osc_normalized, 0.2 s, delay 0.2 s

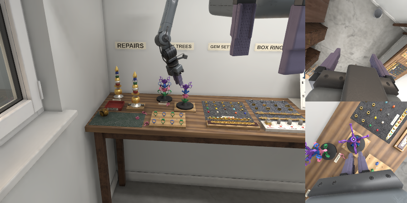R 22 -550 176, -37 -14 -92, -40 92 2, 16. L 292 448 562, 0 0 -100, 0 -100 0, 94. Base. Camera 514 715 628, -23 -89 -39, -97 25 -1

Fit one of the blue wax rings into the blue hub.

[0.175, 0.164, -0.130, -0.043, -0.294, -0.246, 0.67, 0.000, 0.000, 0.000, 0.000, 0.000, 0.000, -1.00, 0.000, 0.000, 0.000]
